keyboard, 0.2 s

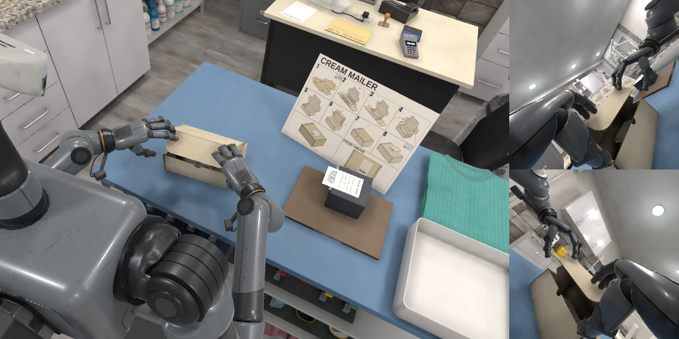R 7 777 620, -26 67 69, -42 -72 55, 70, tips 17 4 123, 27 90 125, 6 90 125, -16 90 121. L -174 767 681, 59 71 39, -68 69 -24, 72, tips 17 -3 124, 28 -91 125, 6 -91 124, -17 -91 121. Base. Camera 1767, 9 78 62, 99 -12 0

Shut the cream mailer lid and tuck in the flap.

R> x1 L> a1 r30 s3 k7 q7 j4 z12 thumb 0 2 0 index 1 -3 0 middle 0 -4 0 ring -1 -4 -1
